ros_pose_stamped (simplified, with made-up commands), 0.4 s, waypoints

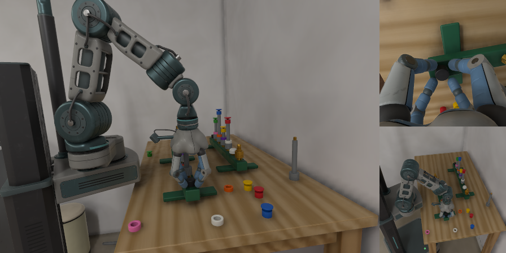R 244 -294 896, 5 8 -100, 97 23 7, 37, tips 0 -28 157, 28 0 157, 0 28 157, -28 0 157. Base. Camera -65 -806 1150, 52 84 -16, 85 -53 -6
pose: {position: {x: 0.2436, y: -0.2941, z: 0.8956}, orientation: {x: -0.617, y: -0.785, z: -0.047, w: 0.007}}
gripper: {position: 0.0367}
thumb: {thumb_x: 0.0000, thumb_y: -0.0278, thumb_z: 0.1567}
index: {index_x: 0.0283, index_y: 0.0000, index_z: 0.1574}
middle: {middle_x: 0.0000, middle_y: 0.0279, middle_z: 0.1573}
ring: {ring_x: -0.0279, ring_y: 0.0000, ring_z: 0.1572}
base: {forward: 0.0000, left: 0.0000, turn_left: 0.000}

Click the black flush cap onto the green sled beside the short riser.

pose: {position: {x: 0.2432, y: -0.2942, z: 0.9145}, orientation: {x: -0.618, y: -0.786, z: 0.000, w: 0.000}}
gripper: {position: 0.0387}
thumb: {thumb_x: 0.0000, thumb_y: -0.0291, thumb_z: 0.1576}
index: {index_x: 0.0283, index_y: 0.0000, index_z: 0.1573}
middle: {middle_x: 0.0000, middle_y: 0.0280, middle_z: 0.1572}
ring: {ring_x: -0.0285, ring_y: 0.0000, ring_z: 0.1572}
